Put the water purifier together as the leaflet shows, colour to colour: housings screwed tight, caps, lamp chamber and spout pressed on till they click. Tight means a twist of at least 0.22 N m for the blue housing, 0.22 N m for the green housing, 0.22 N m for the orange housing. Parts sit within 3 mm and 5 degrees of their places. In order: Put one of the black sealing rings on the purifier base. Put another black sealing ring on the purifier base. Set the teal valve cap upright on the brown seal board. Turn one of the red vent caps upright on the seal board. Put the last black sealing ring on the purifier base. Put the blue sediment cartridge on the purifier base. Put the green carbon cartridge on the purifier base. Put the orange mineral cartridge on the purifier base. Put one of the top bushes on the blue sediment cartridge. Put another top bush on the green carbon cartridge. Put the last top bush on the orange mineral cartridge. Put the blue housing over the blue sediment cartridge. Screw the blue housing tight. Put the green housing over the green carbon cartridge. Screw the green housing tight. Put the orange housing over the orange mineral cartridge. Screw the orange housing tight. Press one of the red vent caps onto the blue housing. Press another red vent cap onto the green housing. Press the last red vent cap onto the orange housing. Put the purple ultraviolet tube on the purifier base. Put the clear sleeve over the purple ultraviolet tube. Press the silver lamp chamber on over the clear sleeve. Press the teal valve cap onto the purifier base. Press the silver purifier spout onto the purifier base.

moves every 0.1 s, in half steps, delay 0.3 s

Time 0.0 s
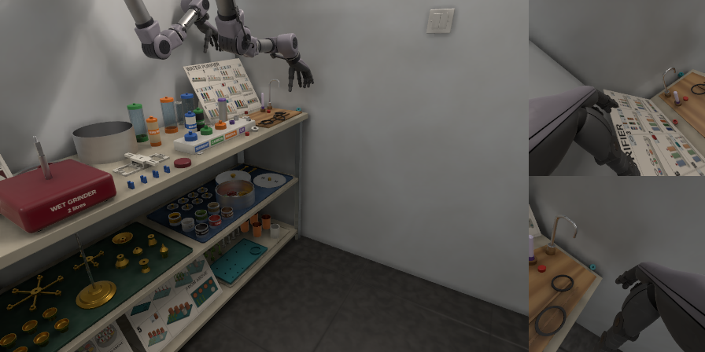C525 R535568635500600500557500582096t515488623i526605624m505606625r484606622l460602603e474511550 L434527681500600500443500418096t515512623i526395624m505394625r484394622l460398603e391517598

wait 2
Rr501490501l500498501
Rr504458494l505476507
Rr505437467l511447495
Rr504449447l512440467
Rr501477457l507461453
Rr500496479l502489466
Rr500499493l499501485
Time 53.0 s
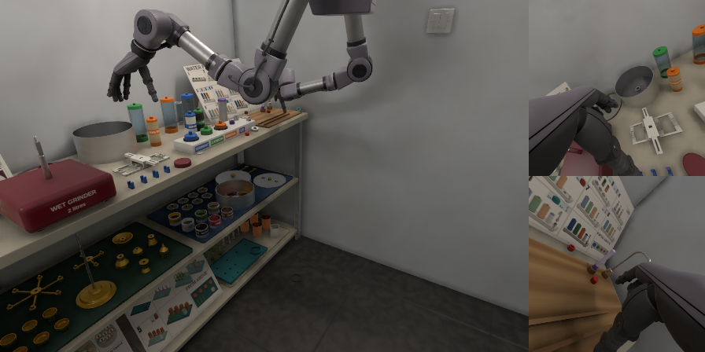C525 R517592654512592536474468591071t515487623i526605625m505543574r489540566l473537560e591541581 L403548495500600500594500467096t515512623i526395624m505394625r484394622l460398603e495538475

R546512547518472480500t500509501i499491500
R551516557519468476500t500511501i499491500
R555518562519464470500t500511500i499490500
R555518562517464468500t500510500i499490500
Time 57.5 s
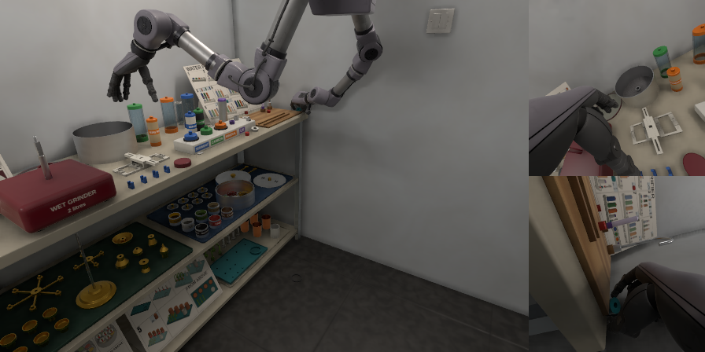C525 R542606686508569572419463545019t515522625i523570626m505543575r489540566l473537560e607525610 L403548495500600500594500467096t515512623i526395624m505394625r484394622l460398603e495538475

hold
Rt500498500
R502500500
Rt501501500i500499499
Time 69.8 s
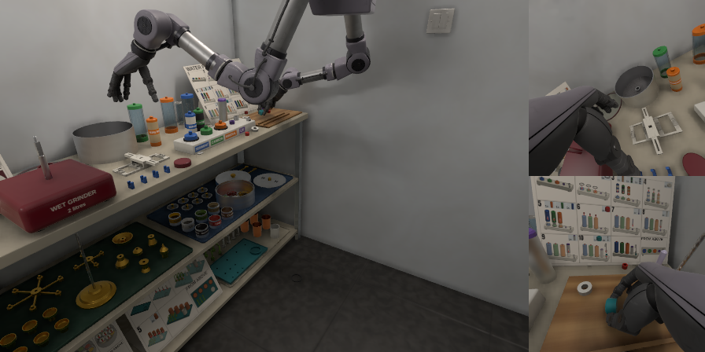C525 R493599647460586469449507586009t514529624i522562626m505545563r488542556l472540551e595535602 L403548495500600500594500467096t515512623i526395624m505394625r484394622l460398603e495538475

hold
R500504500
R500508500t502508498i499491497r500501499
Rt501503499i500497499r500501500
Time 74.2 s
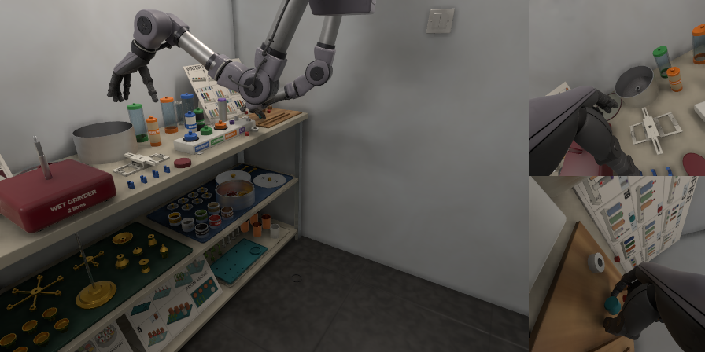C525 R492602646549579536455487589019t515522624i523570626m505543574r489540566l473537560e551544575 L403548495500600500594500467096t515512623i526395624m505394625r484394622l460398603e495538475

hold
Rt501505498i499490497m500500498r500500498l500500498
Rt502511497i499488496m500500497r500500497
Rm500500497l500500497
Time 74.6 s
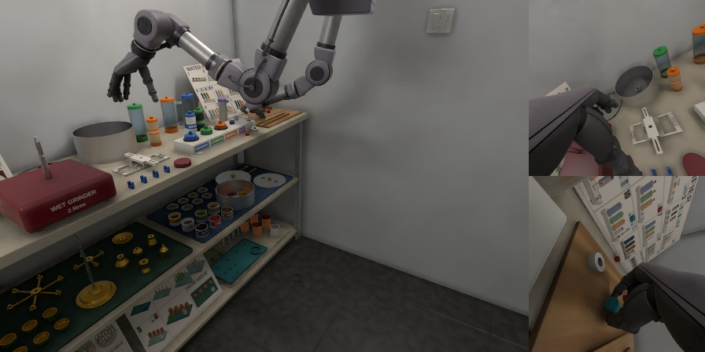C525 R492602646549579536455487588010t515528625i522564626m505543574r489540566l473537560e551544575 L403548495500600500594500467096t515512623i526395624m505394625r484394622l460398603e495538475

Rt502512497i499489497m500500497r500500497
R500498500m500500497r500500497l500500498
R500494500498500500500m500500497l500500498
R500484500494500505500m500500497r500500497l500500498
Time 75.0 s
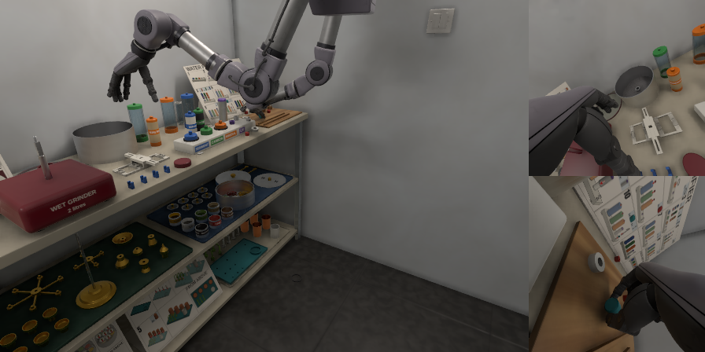C525 R492602646549579536455487588009t515528624i522562625m505543571r489540563l473537557e551544575 L403548495500600500594500467096t515512623i526395624m505394625r484394622l460398603e495538475

R502474502487500513500
R505476506477498527500m500500497r500501497l500501498
R509484507468498540500
R509488509461496547500
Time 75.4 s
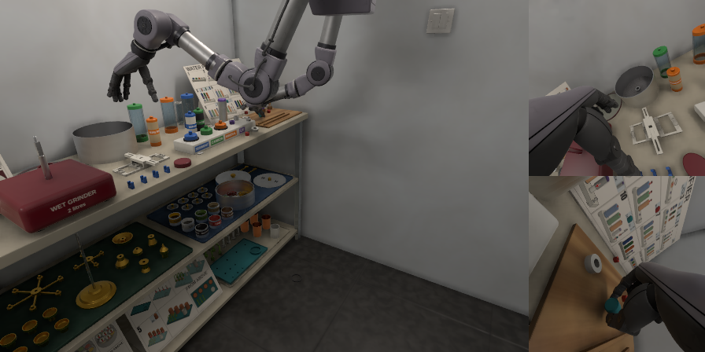C525 R492600646547582534455488589009t515528624i522562626m505543567r489540559l473537555e552544575 L403548495500600500594500467096t515512623i526395624m505394625r484394622l460398603e495538475

R511492509459496549500m500501498r500501499l500501498
R509498511459496551500
R511504509458498553500
R511508509458498553500m500501499r500501499l500501499
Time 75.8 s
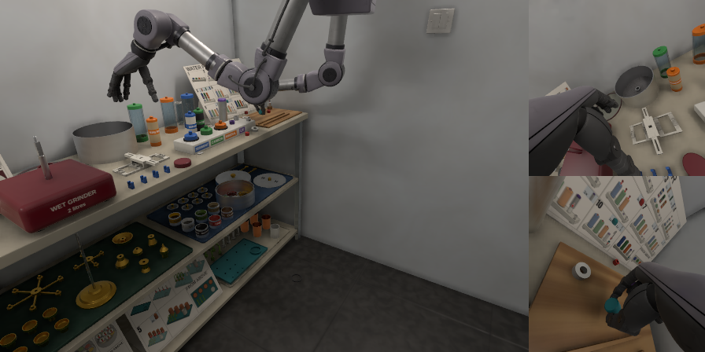C525 R493597646521597514456497590009t514528624i522562626m505543565r488541557l473538553e564545579 L403548495500600500594500467096t515512623i526395624m505394625r484394622l460398603e495538475

R509510509459498551500
R509510507459498549500
R509512507461500549500
R509512507466500542500
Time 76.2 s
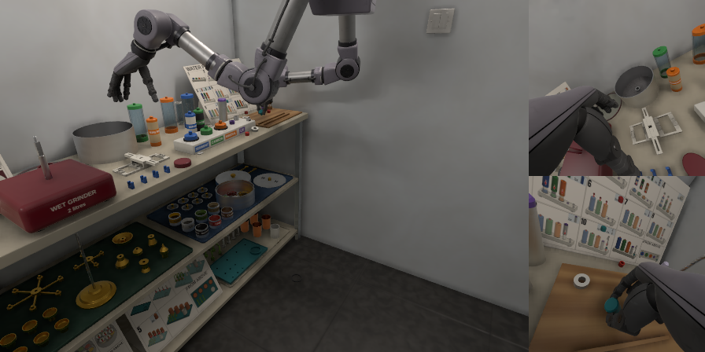C525 R493598647484597484453506588010t514528624i522562626m505545563r488542556l472540551e582542592 L403548495500600500594500467096t515512623i526395624m505394625r484394622l460398603e495538474

R509512507474500535500
R504516504481502526500
R504520504486502518500
R502514502493500509500
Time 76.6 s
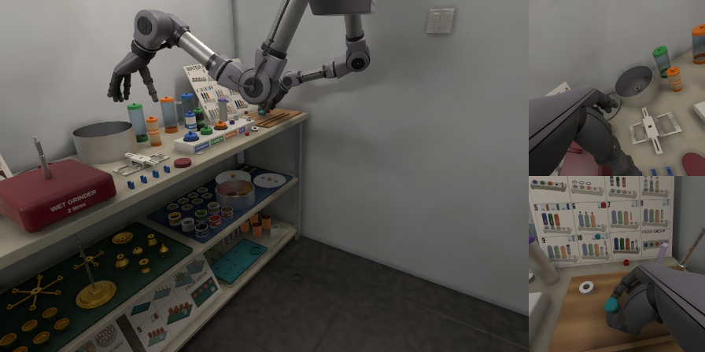C525 R493600647456581461449513585010t514528624i522562626m505545562r488543556l472540551e595534604 L403548495500600500594500467096t515512623i526395624m505394625r484394622l460398603e495538475

hold
hold
hold
R500506500
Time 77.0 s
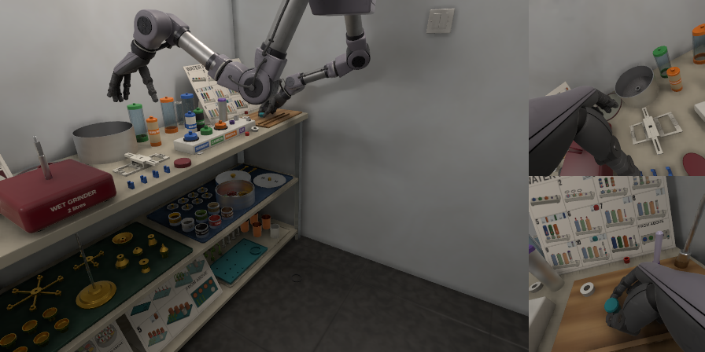C525 R494602647447572455447514584010t514528624i522562626m505545562r488543556l472540551e596532607 L403548495500600500594500467096t515512623i526395624m505394625r484394622l460398603e495538475

R500512500t502509498i499491497
Rt501503499i500497499
Rt500499500i500501500
hold
Rt500499500i500501500
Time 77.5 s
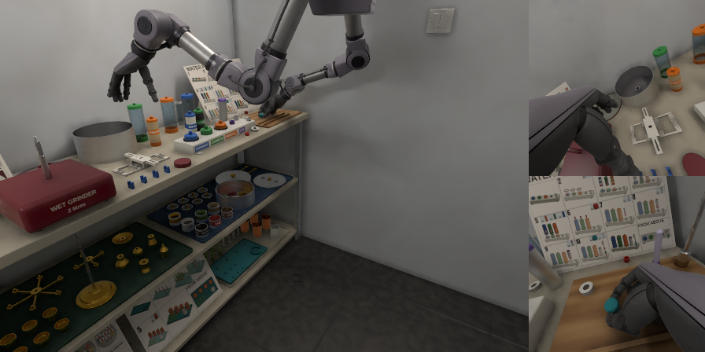C525 R494603647447572455447514584010t514528624i522562626m505545562r488543556l472540551e595533607 L403548495500600500594500467096t515512623i526395624m505394625r484394622l460398603e495538475

Rt500499500i500501500
Rt500497500i500503500
Rt500494500i501509500m500499503r500499503l500499502
Rt501492500i501510500m500498507r500498506l501498505
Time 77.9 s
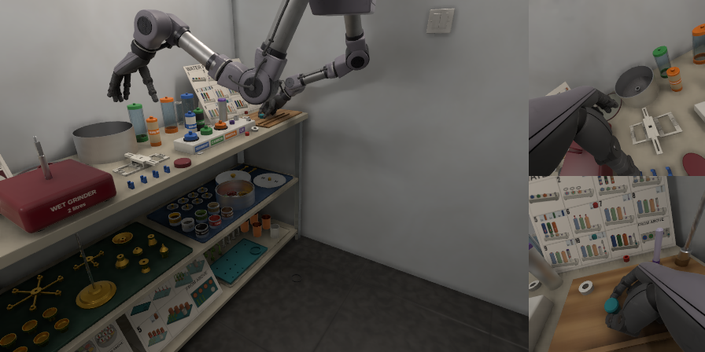C525 R494604647447572455448514584013t514527624i522563626m505545562r488543556l472540551e595533607 L403548495500600500594500467096t515512623i526395624m505394625r484394622l460398603e495538475

Rt501495500i501509499m500498507r500497507l501498507
Ri501507499m500499507r500499506
Rm500500505r500500504l500500504
R498498500500502500500i500501500r500500503
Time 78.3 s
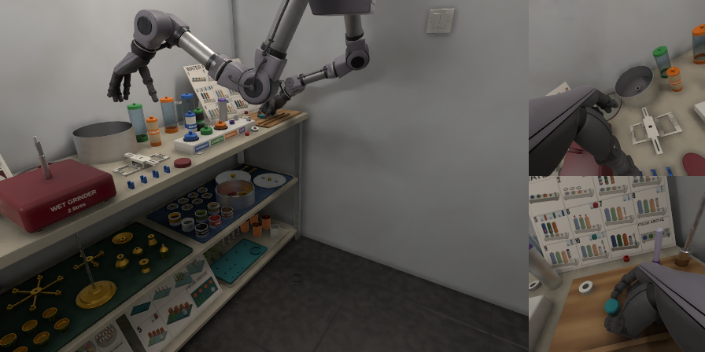C525 R494604647447572455448514584021t514521624i523570626m505544566r488541559l473539553e595533607 L403548495500600500594500467096t515512623i526395624m505394625r484394622l460398603e495538475

R494484503498508500500m500501502
R488468503498516500500i500498501
R475468507500530498500i500498501m500500501
R457476511498544496500t500502500i500500501
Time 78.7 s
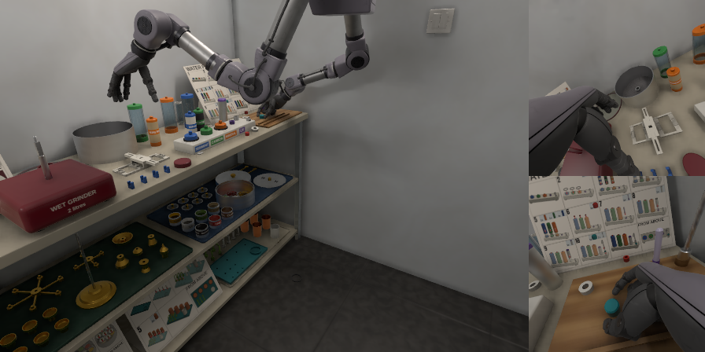C525 R494604647447572455448514584026t515519624i523577625m505543573r489540565l473538559e595533607 L403548495500600500594500467096t515512623i526395624m505394625r484394622l460398603e495538475

R441482515498556496500t500504500i500497500
R432482524500564496500t500501500
R435486533499568494500t500505499i499492498m500500499r500500499l500500499
R442490543499568494500t500501500i500498500m500501500r500501500l500500501
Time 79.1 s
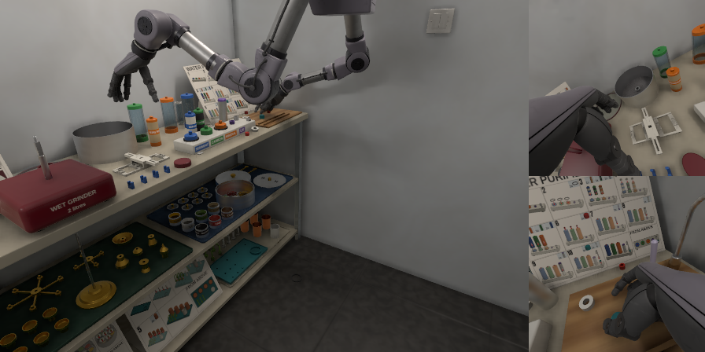C525 R489598649440572465465516592025t515519624i523575626m505543574r489540566l473538559e593536602 L403548495500600500594500467096t515512623i526395624m505394625r484394622l460398603e495538475

R460498555501566494500t500501500i500498500m500501500l500500501
R473504563501568492500t500505499i500496499m500500499r500500499l500500499
R485508564501566492500t500500501i500499500m500499500r500499500l500499500
R489510562503560492500t500499500i500501500
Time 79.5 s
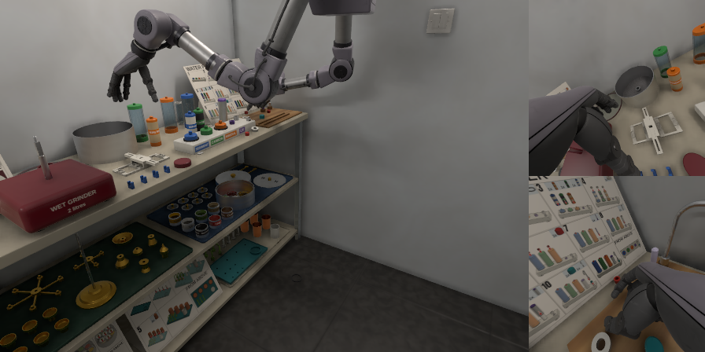C525 R476595657433574494511518598018t515523624i522569625m505544574r489540565l473538559e574543592 L403548495500600500594500467096t515512623i526395624m505394625r484394622l460398603e495538475

R494516553503552492500i500503501m500500501r500500501l500500501
R496516541501540494500t500499500
R498510522500524496500
hold
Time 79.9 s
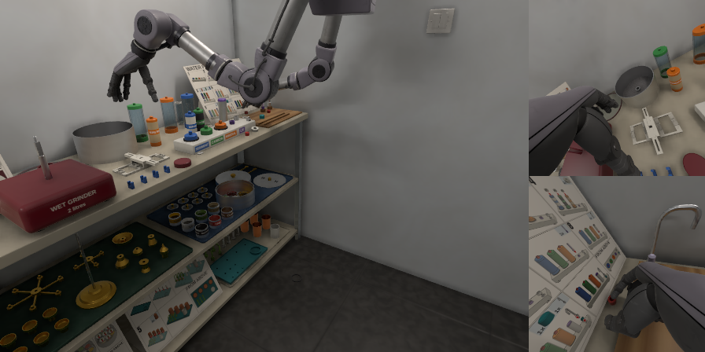C525 R472596671441577524554515583017t515524624i522568625m505543574r489540566l473537559e553542594 L403548495500600500594500467096t515512623i526395624m505394625r484394622l460398603e495538475

hold
hold
R500514500502500500500
R502528502
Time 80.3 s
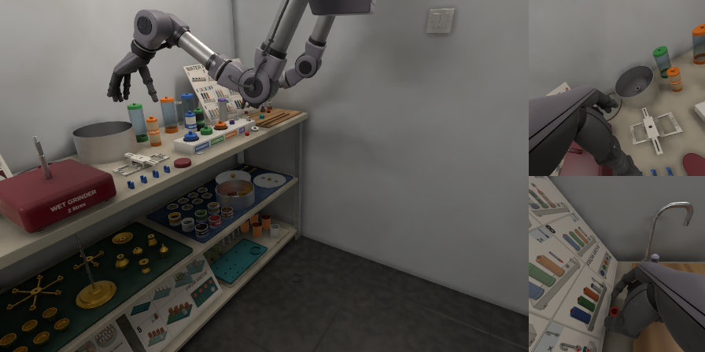C525 R472599677449579535569513571019t515523624i523570626m505544575r489540566l473538560e543539597 L403548495500600500594500467096t515512623i526395624m505394625r484394622l460398603e495538475

R502532500
R502526500
R500518500
R500512500t500502500i500498500
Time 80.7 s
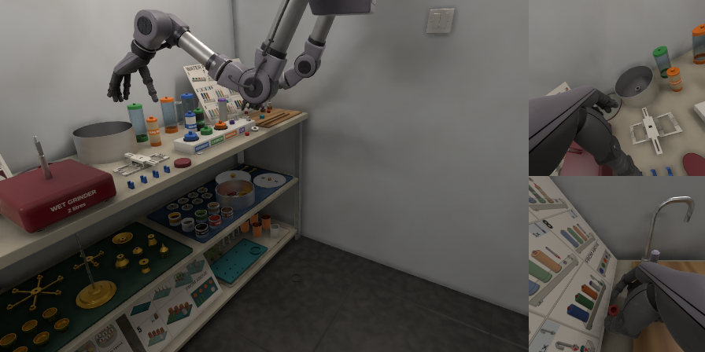C525 R472601677449579535569513571019t515523624i523570626m505544575r489540566l473538560e542538597 L403548495500600500594500467096t515512623i526395624m505394625r484394622l460398603e495538475

Rt500505500i500495500
Rt500505500
Rt500505500i500495500
R500502500t500504500i500495500
